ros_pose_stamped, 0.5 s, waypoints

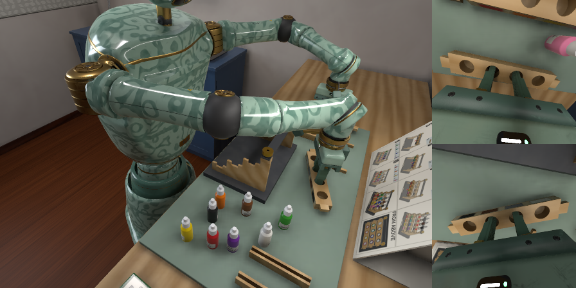R 615 19 851, -1 0 -100, -37 93 0, 36. L 565 339 853, 0 -1 -100, -100 5 0, 36. Base. Camera 617 -545 1347, -40 67 -63, 85 52 2
right_pose: {position: {x: 0.6148, y: 0.0192, z: 0.8507}, orientation: {x: 0.188, y: -0.982, z: 0.000, w: 0.007}}
right_gripper: {position: 0.0356}
left_pose: {position: {x: 0.5654, y: 0.3391, z: 0.8534}, orientation: {x: 0.689, y: -0.725, z: 0.004, w: 0.002}}
left_gripper: {position: 0.0365}
base: {forward: 0.0000, left: 0.0000, turn_left: 0.000}

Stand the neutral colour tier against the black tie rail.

right_pose: {position: {x: 0.6147, y: 0.0188, z: 0.8500}, orientation: {x: 0.188, y: -0.982, z: -0.001, w: 0.007}}
right_gripper: {position: 0.0000}
left_pose: {position: {x: 0.5649, y: 0.3392, z: 0.8528}, orientation: {x: 0.689, y: -0.724, z: 0.004, w: 0.002}}
left_gripper: {position: 0.0005}
